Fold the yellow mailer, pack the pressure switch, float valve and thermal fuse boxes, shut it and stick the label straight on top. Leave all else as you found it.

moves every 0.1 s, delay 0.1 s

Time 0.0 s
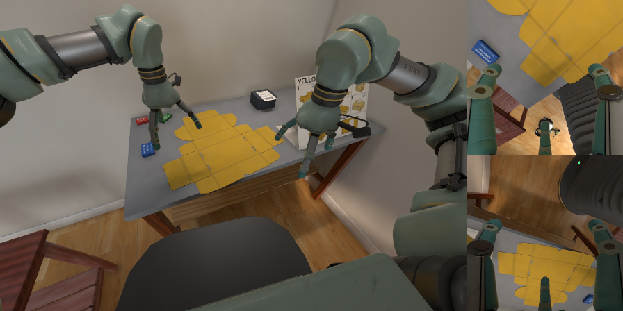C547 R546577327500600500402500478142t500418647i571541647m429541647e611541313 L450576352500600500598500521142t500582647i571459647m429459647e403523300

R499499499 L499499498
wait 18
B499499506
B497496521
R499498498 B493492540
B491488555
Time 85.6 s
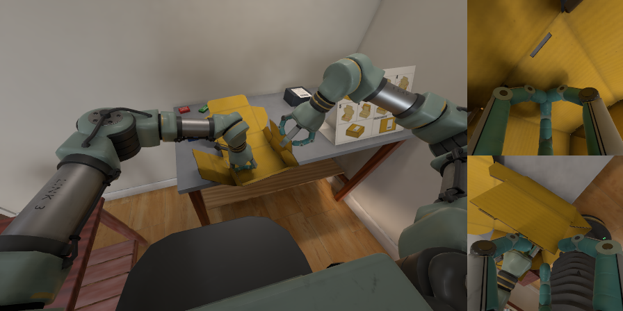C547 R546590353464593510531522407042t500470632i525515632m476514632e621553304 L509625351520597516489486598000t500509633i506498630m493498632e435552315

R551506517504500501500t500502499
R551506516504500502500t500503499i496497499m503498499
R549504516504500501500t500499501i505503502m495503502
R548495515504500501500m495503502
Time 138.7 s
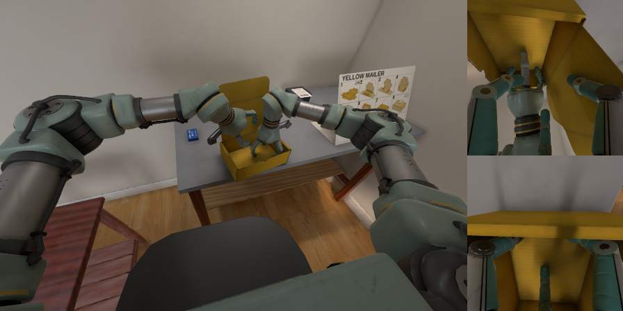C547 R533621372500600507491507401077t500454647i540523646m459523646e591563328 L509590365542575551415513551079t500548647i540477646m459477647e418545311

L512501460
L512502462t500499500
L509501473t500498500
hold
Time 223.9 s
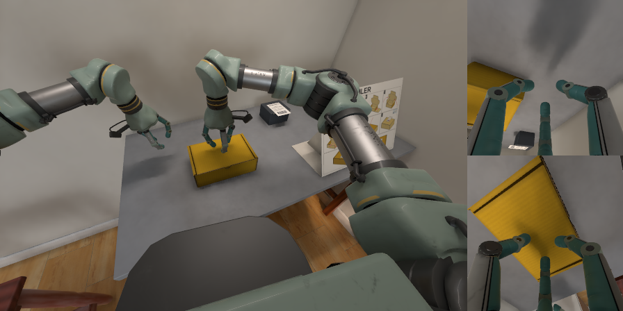C547 R487594353501600496435498424041t500467647i523513647m478513647e555543337 L429596361514598516403511520042t500529646i525486647m475486647e385542292

Rt500511496i484491493m516491493 L472484474491471503500
Rt500503499i499499499m501499499 L469482471491471503500
Rt500512497i490494495m510494495 L463479467491472503500
Rt500498502i508505503m492505503 L458477462491475504500
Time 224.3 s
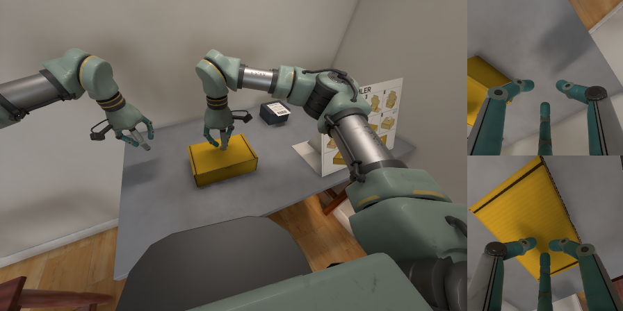C547 R487594353501600496435498424022t500476645i514508644m486508644e555543337 L419591352507599509402508483042t500529646i525486647m475486647e380537287

Rt500501500i500500501m500500501 L454476459492480504500
Rt500496502i508505503m492505503 L455476459494485504500
Rt500499501m495503502 L468482470496492503500
L484490484
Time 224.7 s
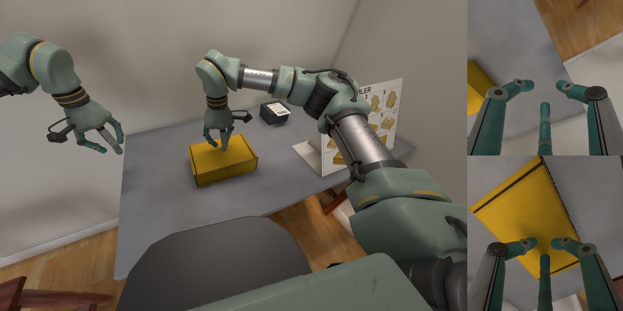C547 R488594353501600497435498424027t500476646i518510645m482510645e555543337 L403583339501600502408502460042t500529646i525486647m475486647e373531276

Ri502501501
L501499500499500500500
hold
hold
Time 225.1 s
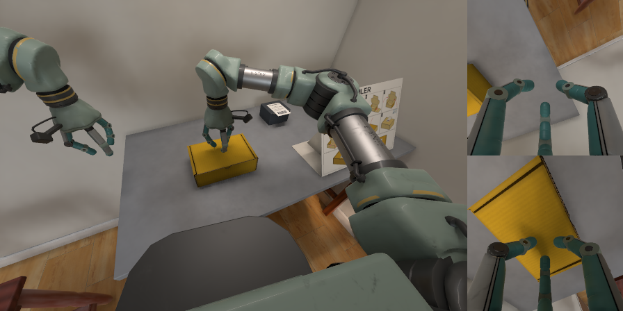C547 R488595353501600496435498424033t500476646i521512646m479512647e555543337 L400582337500600500409500459042t500529646i525486647m475486647e371530273

hold
hold
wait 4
R501499499500499501500
R500499499500497502500
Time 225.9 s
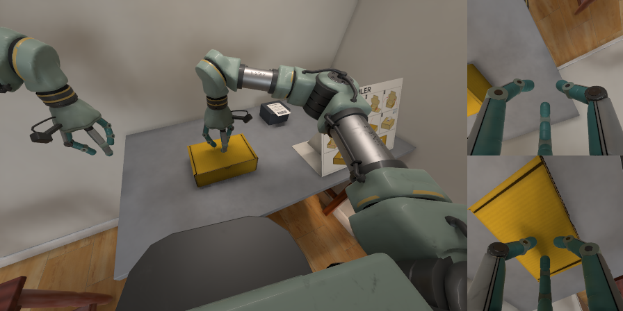C547 R487594353501600497435498424033t500476646i521512647m479512647e555543337 L400582337500600500409500459042t500529646i525486647m475486647e371530273

R498500499500495503500
R497501498499493504500e501501500
R495503497499491505500
R493503497499490507500e502501500
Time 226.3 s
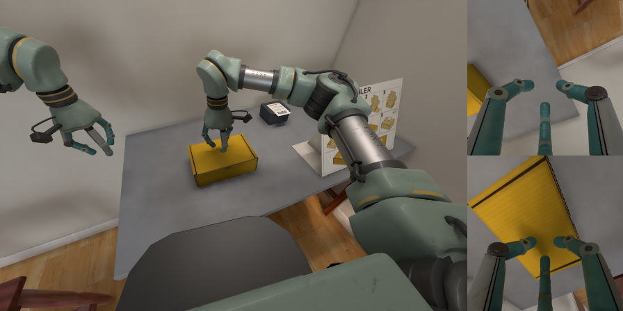C547 R486595353497600496440495420033t500476646i521512647m479512647e556543337 L400582337500600500409500459042t500529646i525486647m475486647e371530273

R491504496499488509500e504502500
R489503496499486510500e503501500
R487503495499484512500e505504500
R485503494499483514500e506505500
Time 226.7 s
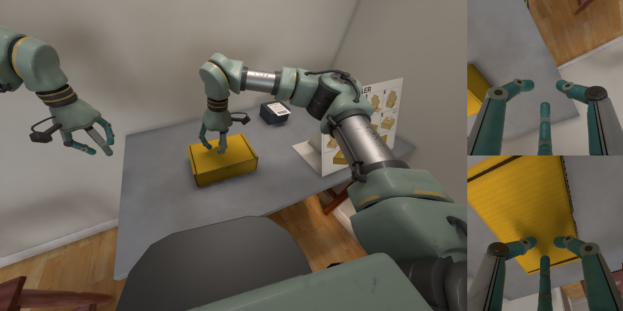C547 R483596352490599494451490413033t500476646i521512647m479512647e557543337 L400582337500600500409500459042t500529646i525486647m475486647e371530273

R483503493499482516500e507506500
R481501493499482518500e507506500
R479499493500482519500e506507500
R478497493501482521500e507507500
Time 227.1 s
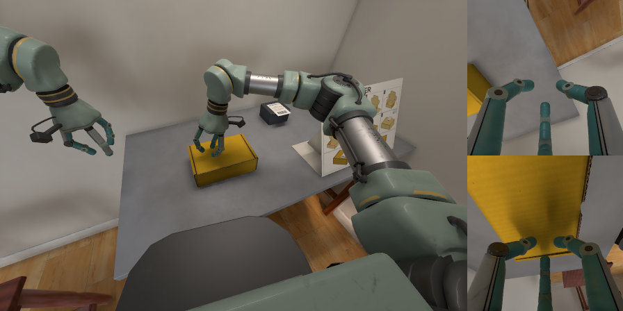C547 R476598350474596489473482405033t500476646i521512647m479512647e559545337 L400582337500600500409500459042t500529646i525486647m475486647e371530273

R476494492502482523500e509505499
R476491493503484526500e511506499
R475488495505486527500e510506499
R475484497506488528500e510507499
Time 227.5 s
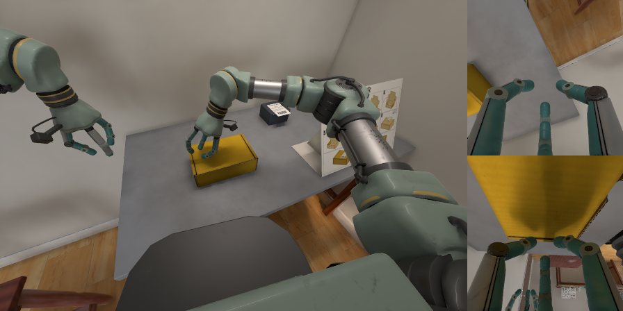C547 R467596348453587483499480402033t500476646i521512647m479512647e562546337 L400582337500600500409500459042t500529646i525486647m475486647e371530273

R476481500508490529500e510508499
R478479504509493530500e513508498
R480476509510496530500e513510498
R483474514511500530500e512509498 Le502499503
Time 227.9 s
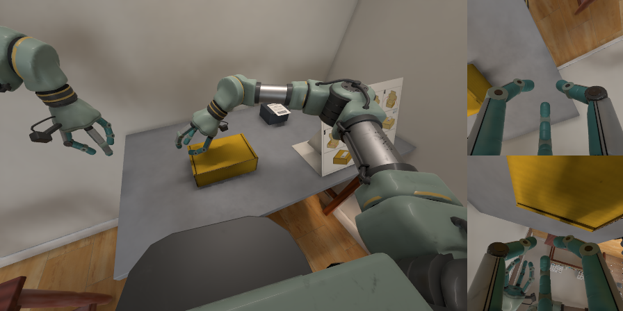C547 R457588348426565483518495402033t500476646i521512647m479512647e568548336 L400582337500600500409500459042t500529646i525486647m475486647e371530273

R487472520513504529500e512510498 Le502498503
R492473526515508528500e513509497 Le502500503
R497474533516512525500e513511498
R503476539516516522500e512510497 Le501505504
